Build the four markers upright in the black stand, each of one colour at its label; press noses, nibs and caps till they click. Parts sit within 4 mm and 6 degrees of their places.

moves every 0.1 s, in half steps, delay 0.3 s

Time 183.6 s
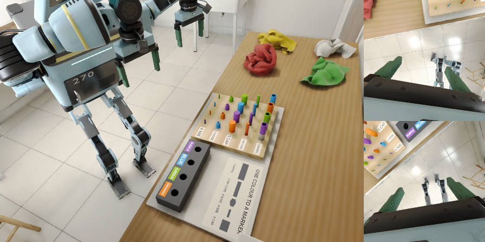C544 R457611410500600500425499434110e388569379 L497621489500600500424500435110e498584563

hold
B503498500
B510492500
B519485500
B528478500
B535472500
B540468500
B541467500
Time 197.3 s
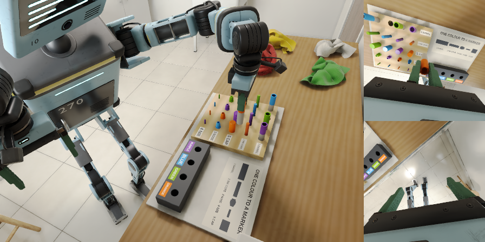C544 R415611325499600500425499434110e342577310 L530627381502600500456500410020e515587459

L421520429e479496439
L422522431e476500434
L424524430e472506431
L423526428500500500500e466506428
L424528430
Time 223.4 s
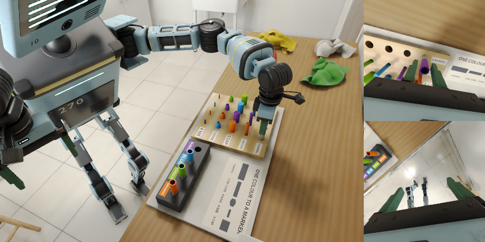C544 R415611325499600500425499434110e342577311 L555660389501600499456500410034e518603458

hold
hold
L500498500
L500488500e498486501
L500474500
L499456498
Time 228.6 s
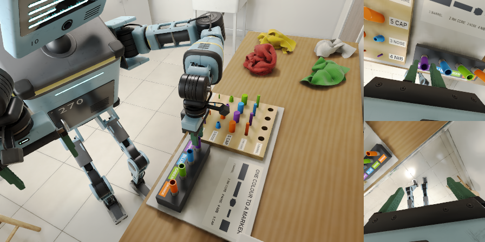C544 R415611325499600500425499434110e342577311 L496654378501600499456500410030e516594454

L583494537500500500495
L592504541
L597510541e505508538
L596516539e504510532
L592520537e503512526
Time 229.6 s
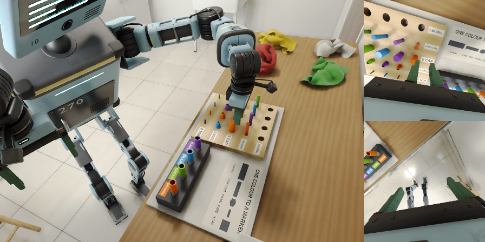C544 R415611325499600500425499434110e342577311 L535650393501600499456500410025e518596470

hold
hold
hold
hold
L500510500
L500520500
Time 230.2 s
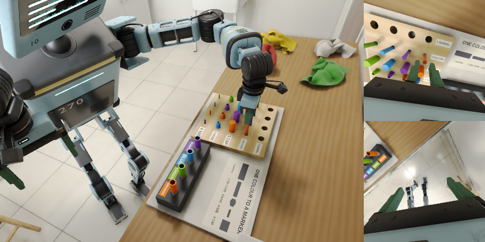C544 R415611325500600500425499434110e342577311 L542654396501600499456500410025e519599471

L500524500
L502522499
L500516500
L499510498
hold
hold
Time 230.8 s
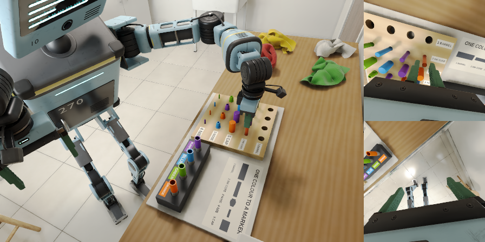C544 R415611325499600500425499434110e342577311 L542658395501600499456500410025e519601471

L500500500500500500475
hold
hold
hold
L500498500
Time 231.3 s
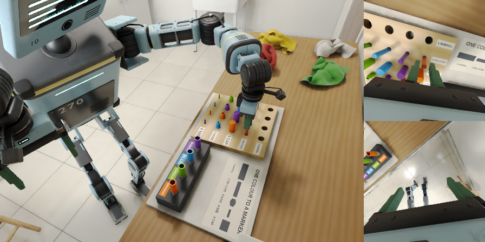C544 R415611325499600500425499434110e342577311 L542660395501600499456500410022e519601470

L500486500
L500472500
L500454500e496478502
L496446497e496472497
L481450481
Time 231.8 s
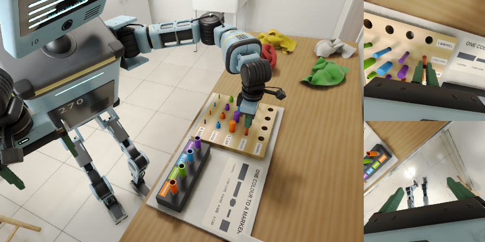C544 R415611325499600500425499434110e342577311 L542659395501600499456500410009e519601470

L461460464
L444462446
L432468437
L427470432e490478444
L425472431e487474441
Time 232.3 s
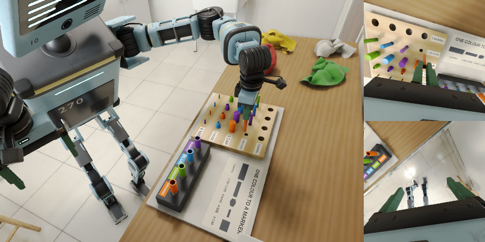C544 R415611325499600500425499434110e342577311 L538646392501600499456500410009e518595468

L424474430e484478436
L425474431e481482435
L424478430e476480434
L424478430
L423478428
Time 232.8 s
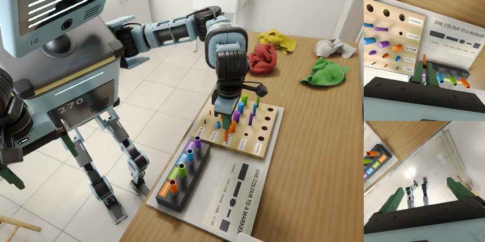C544 R415611325500600500425499434110e342576311 L518638374501600500456500410009e515589452

L425480429
L423484428
L424486430e451486431
L427490432
L436494439
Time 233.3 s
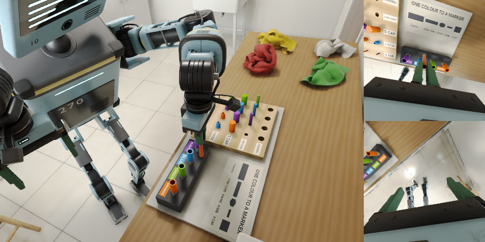C544 R415611325499600500425499434110e342577311 L494632354501600500456500410009e504585429

L454502457
L472508474
hold
L496502497
hold
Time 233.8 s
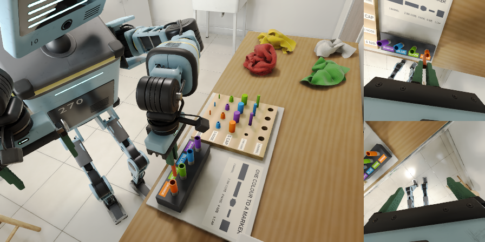C544 R415611325499600500425499434110e342577311 L478630340501600500456501410009e493584416

hold
L502508499
L502516499
L502520499
L500522500
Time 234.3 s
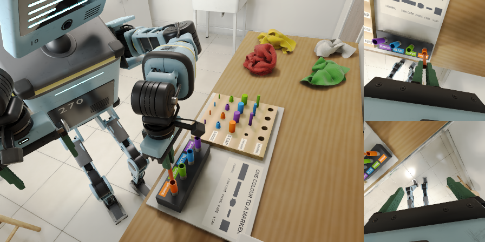C544 R415611325499600500425499434110e342577311 L476631338501600500456500410009e492584414

L500530500
L500540500e505512502
L500552500
L500556500
L500550500
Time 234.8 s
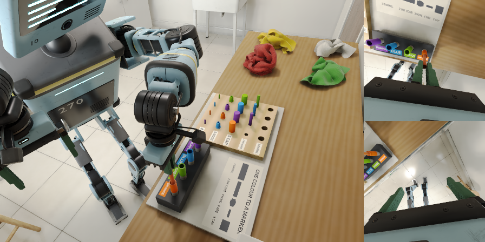C544 R415611325500600500425499434110e342577311 L476638338501600500456500410009e493588414

L502538499
L500526500
L500518500
L500508500
hold
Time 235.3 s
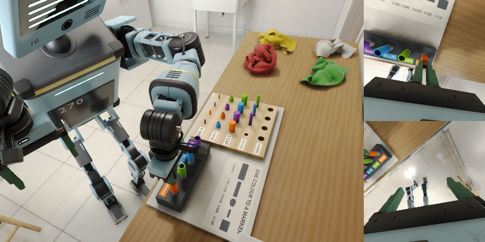C544 R415611325500600500425499434110e342577311 L476651338501600500456500410009e495593414

L500500500
hold
L500500500500500500511
hold
hold
hold
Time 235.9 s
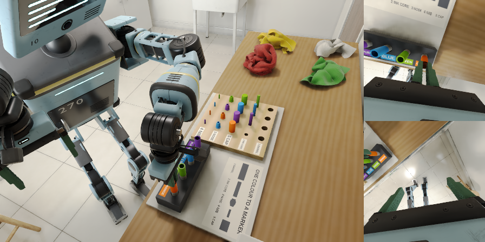C544 R415611325500600500425499434110e342577311 L476652338501600499456500410009e495595414

L501498502
L501490502
L506480506
L519478524
L537482544e532480542
L555486564
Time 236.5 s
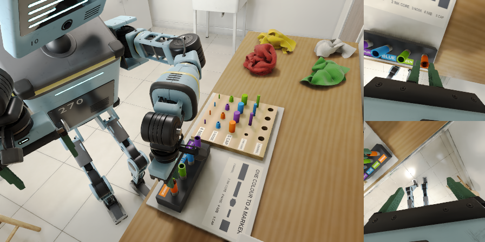C544 R415611325499600500425499434110e342577311 L476651338501600499456500410020e495594414

L565492579500500500504
L568496584
L570498585e544498586
L569498583e537496589
L569500583
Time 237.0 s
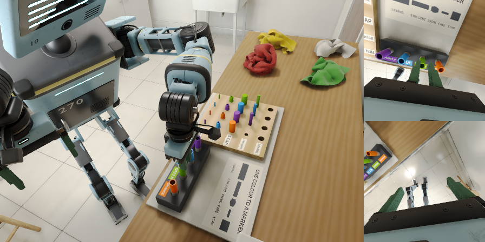C544 R415611325500600500425500434110e342577311 L488647351501600499456500410021e505591428

L569500583
L569502583
L569502581e514506581
L569504583e509506577
L569504583e506512579
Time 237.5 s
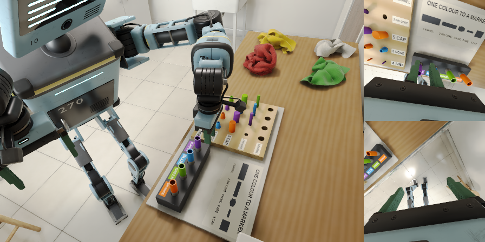C544 R415611325500600500425500434110e342577311 L510647376501600499456500410024e516593457

L569506583e502514576
L569506581e498510569
L569506581e496510564
L569506583e494512560
L569508583e493514551
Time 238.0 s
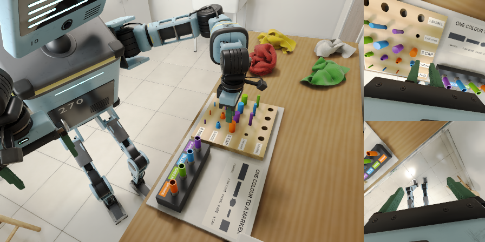C544 R415611325500600500425500434110e342577311 L528648395501600499456500410024e518595474

L569510583e491514550
L569512581e492512540
L566512576
L557514569
L541516551
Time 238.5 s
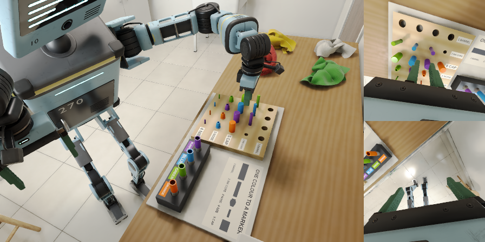C544 R415611325499600500425500434110e342577311 L547650417501600499456500410024e516598490

L525516530
L511510512
hold
hold
hold
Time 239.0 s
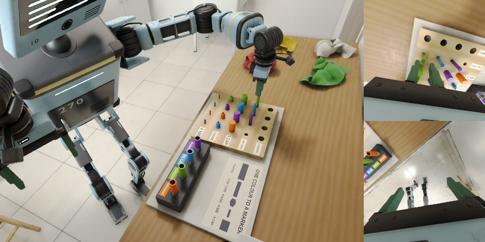C544 R415611325500600500425499434110e342577311 L561653432501600499456500410024e515601496

L499510498
L499520498
L499522498
L500520500
L500516500
L500510500
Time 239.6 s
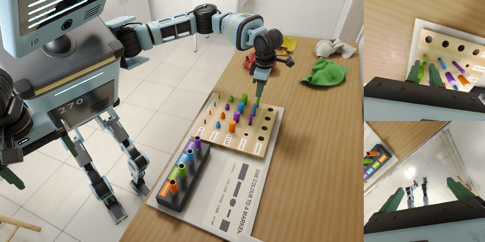C544 R415611325499600500425499434110e342577311 L562656433502600499456500410024e515602497

hold
hold
L500500500500500500475
hold
hold
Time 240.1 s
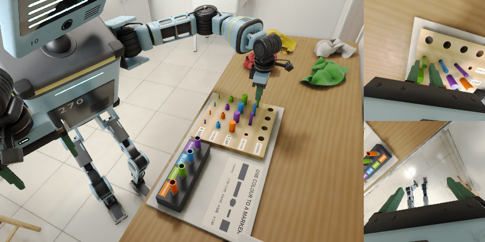C544 R415611325499600500425499434110e342577311 L561659433502600499456500410024e515603497

hold
L500498500
L500486500
L500470500
L498442496
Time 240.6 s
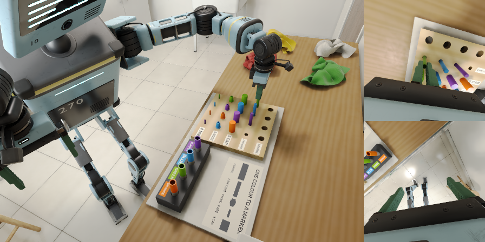C544 R415611325499600500425499434110e342577311 L561659433502600499456500410009e515603497

L494420492e497470495
L480414475
L463418456
L447434440
L438450431
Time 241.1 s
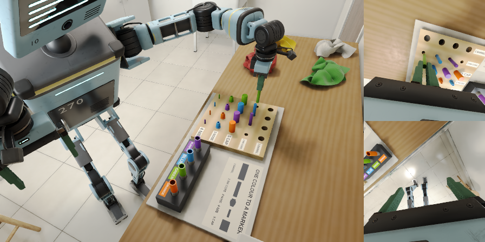C544 R415611325499600500425499434110e342577311 L560645432502600499456500410009e515599496

L433462427499500503500
L432470423e505474454
L431478421e503472451
L429482422
L429486422500500500500
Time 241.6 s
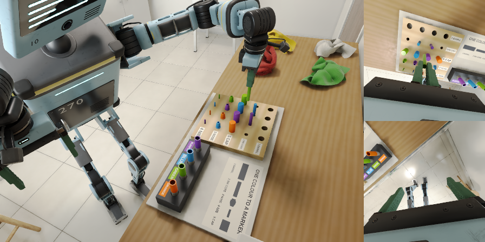C544 R415611325499600500425499434110e342577311 L542630413501600500456500410009e516591485

L429490422
L428494421e496478434
L428494421
L428496421
L430500420
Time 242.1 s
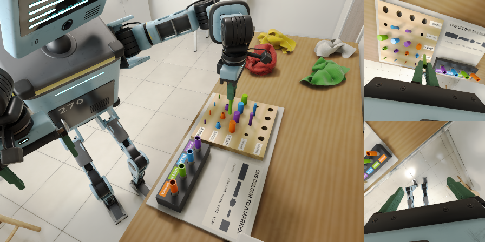C544 R415611325499600500425499434110e342577311 L524626394501600500456501410009e516587472

L430502420e481484422
L429504422
L428506421
L431510421
L433512425
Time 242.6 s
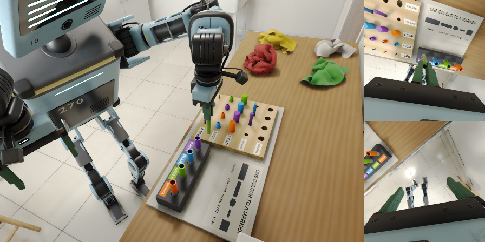C544 R415611325499600500425499434110e342577311 L503626373501600500456500410009e513583452

L439514433e463494431
L458516452499500498500e473498453
L476514472e485504472
L490510490
hold
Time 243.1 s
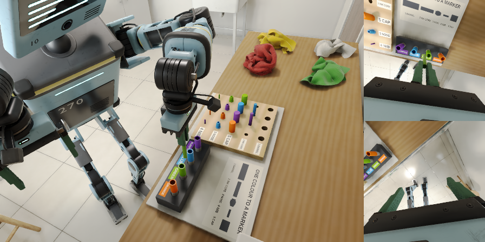C544 R415611325499600500425499434110e342577311 L485630354501600500456501410009e504582431

hold
L500500500
L500502500
L500508500
L501514502
L501518502
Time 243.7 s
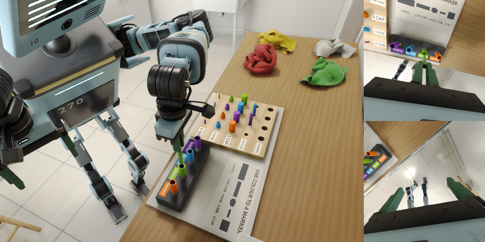C544 R415611325499600500425499434110e342577311 L483631352501600500456500410009e502582427

L502522499
L501530497
L500540500
L501550502
L500556500
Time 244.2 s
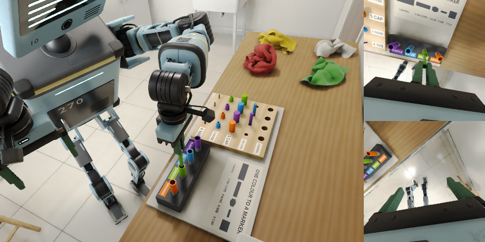C544 R415611325499600500425499434110e342577311 L483635352501600500456500410009e503584427

L500550500e504518500
L500538500
L500526500
L500518500
L500510500
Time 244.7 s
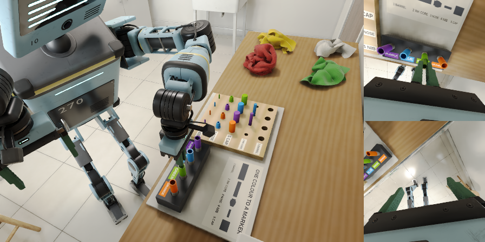C544 R415611325499600500425499434110e342577311 L483648352501600500456500410009e504590427

hold
hold
hold
L502500499500500500511
hold
L500500500
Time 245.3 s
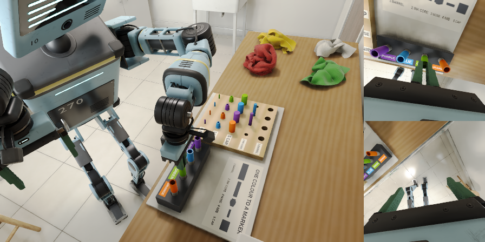C544 R415611325500600500425499434110e342577311 L483652352501600499456500410009e505592427

hold
L501494502
L501484502
L511478512
L528478531
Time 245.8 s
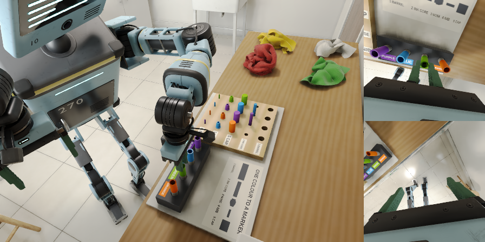C544 R415611325499600500425499434110e342577311 L483652351501600499456500410020e505592427

L547482550
L563488566e533490573
L572494575500500500504
L572498575
L575502576
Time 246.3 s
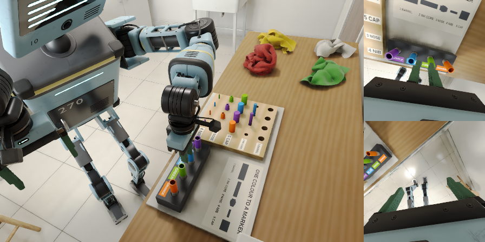C544 R415611325500600500425500434110e342577311 L489648357501600499456500410020e508591434

L575502576e519506578
L575502576e514504577
L572502575e510508574
L572504575e507512569
L574506574e504512566
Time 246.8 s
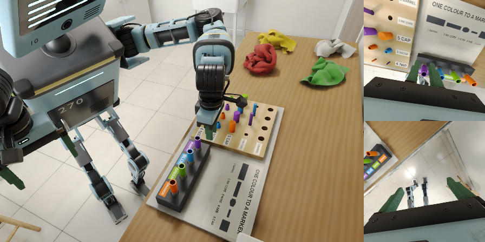C544 R415611325500600500425500434110e342577311 L510647377501600499456500410024e516591456

L574508574e501514561
L574508574e498514560
L574508574e497514554
L574512574e496514548
L570514571e495514541
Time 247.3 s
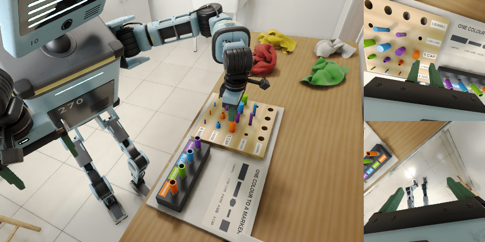C544 R415611325500600500425500434110e342577311 L530648397501600499456500410024e518595475

L565518567e494510535
L552516554
L532516535
L517512516
L507506505
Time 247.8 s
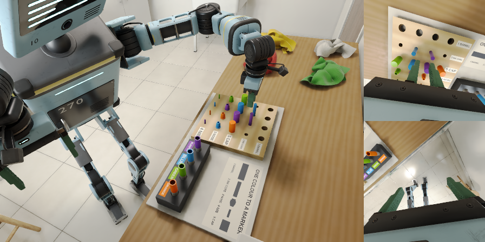C544 R415611325499600500425500434110e342577311 L550651416501600499456500410024e517598487

hold
hold
L498510501
L497520499
L499524498
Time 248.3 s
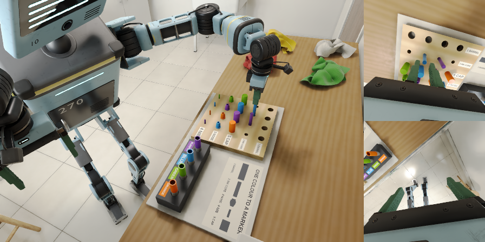C544 R415611325500600500425499434110e342577311 L555654420502600499456500410024e517599489

L500522500
L500516500
L500510500
hold
hold
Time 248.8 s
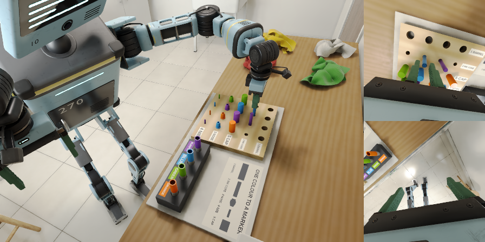C544 R415611325499600500425499434110e342577311 L555659420502600499456500410024e517601489

L500500500500500500475
hold
hold
hold
L500498500
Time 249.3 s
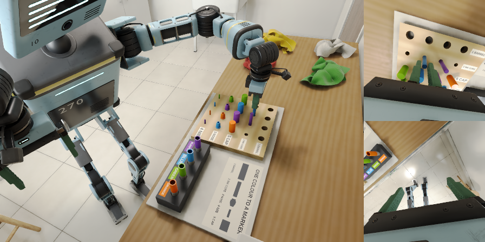C544 R415611325499600500425499434110e342577311 L555660420502600499456500410012e517601489

L500486500
L500470500
L499444498
L496424497
L485416485e500468487
L470424469e498464483
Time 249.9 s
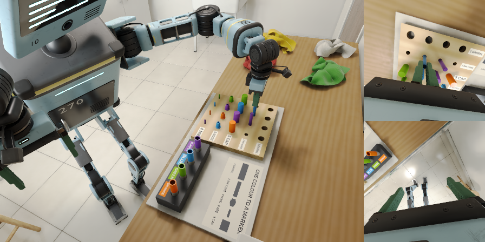C544 R415611325499600500425499434110e342577311 L555657420502600499456500410009e517601489

L449438452
L436454439
L427464432
L425474431
L425480431e500476453
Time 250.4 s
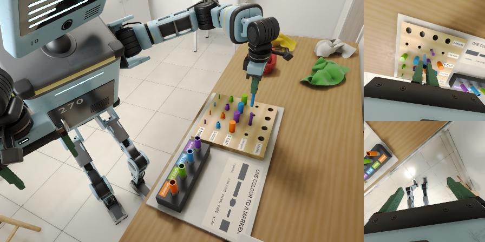C544 R415611325499600500425499434110e342577311 L548637415502600500456501410009e516593486

L422484431
L422486431
L424490430
L423494428e491478437
L421496429
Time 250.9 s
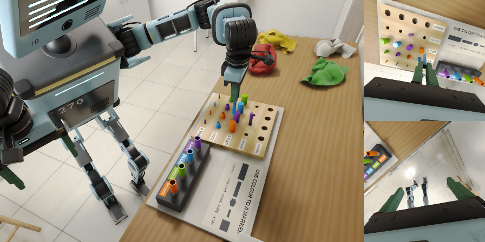C544 R415611325499600500425499434110e342577311 L527630397502600500456501410009e516587473

L421496429
L424500430
L428506434
L436510439e479492439
L454514457e483494455
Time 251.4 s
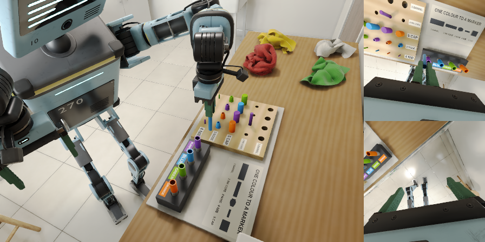C544 R415611325499600500425499434110e342577311 L505628378502600500456501410009e514583455

L473514476
hold
L499502498
L500500500
hold
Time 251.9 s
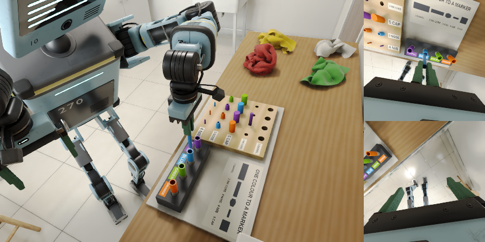C544 R415611325499600500425499434110e342577311 L490631365502600500456501410009e509582441

L500502500
L501508502
L499514503
L498518501
L500522500501500497500
L502530499
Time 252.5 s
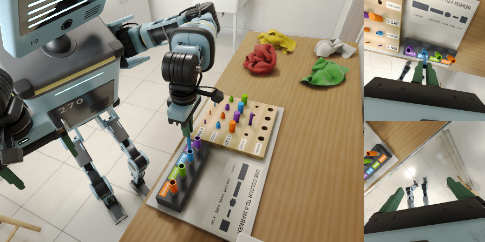C544 R415611325500600500425499434110e342577311 L490632365502600500456500410009e509582441

L500540500
L500552500
L500556500e506524499
L502550499e504516498
L500538500
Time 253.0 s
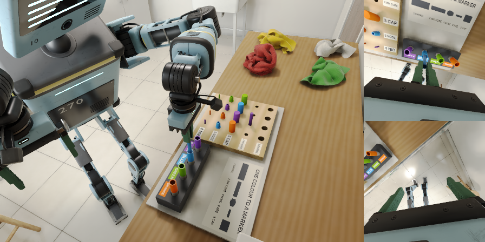C544 R415611325500600500425500434110e342577311 L490639365503600500456501410009e510585440

L500526500
L501518502
L500510500
hold
hold
